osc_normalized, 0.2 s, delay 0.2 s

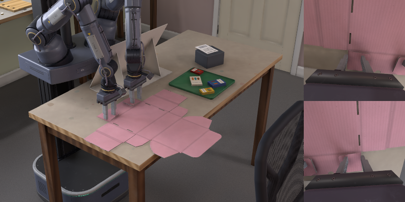R 440 -155 824, 0 -4 -100, 7 -100 4, 40. L 426 28 823, 0 3 -100, 8 -100 -3, 40. Base. Camera 1762 -1329 1897, -58 64 -50, 74 67 0

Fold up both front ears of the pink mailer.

[0.006, -0.048, 0.135, 0.000, 0.000, 0.000, 0.28, -0.005, 0.049, 0.137, -0.005, 0.016, 0.000, 0.27, 0.000, 0.000, 0.000]
